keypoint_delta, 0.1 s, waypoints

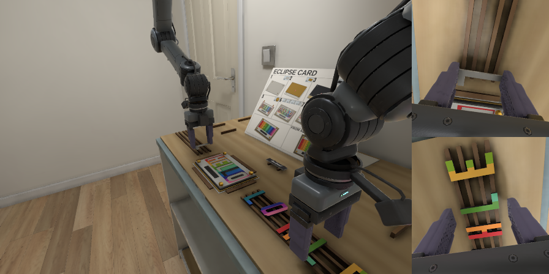R 163 296 242, 0 100 0, -90 0 -43, 74. L -40 298 674, -1 100 0, 90 1 43, 59. Base. Camera 348, -3 38 92, 100 8 0

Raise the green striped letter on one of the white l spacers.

R501500500500500497498499500 L512499477492499497509499505 B500500500
